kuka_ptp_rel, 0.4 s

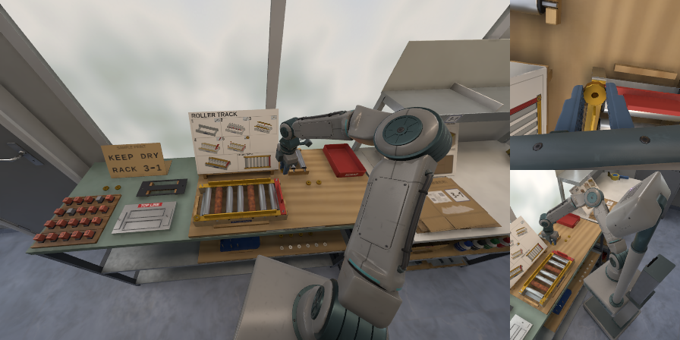R joints 12 45 52 98 -40 58 -72, 545 211 144, 0 0 -100, -81 -59 0, 23. Torso joints 582. Base. Head 18 48. Camera -2 174 732, 64 21 -74, 31 -95 0

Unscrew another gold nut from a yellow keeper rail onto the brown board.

PTP_REL {A1 2.81, A2 2.51, A3 -7.97, A4 -0.25, A5 0.82, A6 -6.27, A7 11.90}
GRIP(19.4)
